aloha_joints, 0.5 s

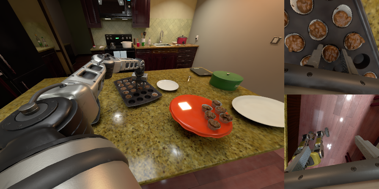R joints 10 136 15 98 141 -104 17, 300 -355 396, 0 0 -100, 0 -100 0, 110. L joints 93 58 -113 45 -79 66 22, 525 585 40, 17 13 -98, 58 -81 -1, 43. Torso joints 464. Base. Head 49 35. Camera 97 67 439, 53 62 -58, 76 -65 0
[1.622, 1.010, -1.974, 0.780, -1.379, 1.145, 0.382, 0.39, 0.169, 2.370, 0.270, 1.716, 2.453, -1.813, 0.303, 1.00, 0.464, 0.000, 0.000, 0.000, 0.861, 0.619]

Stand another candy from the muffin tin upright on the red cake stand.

[1.805, 1.040, -1.973, 0.981, -1.479, 1.292, 0.551, 0.37, 0.169, 2.370, 0.270, 1.715, 2.452, -1.813, 0.303, 1.00, 0.464, 0.000, 0.000, 0.000, 0.860, 0.619]
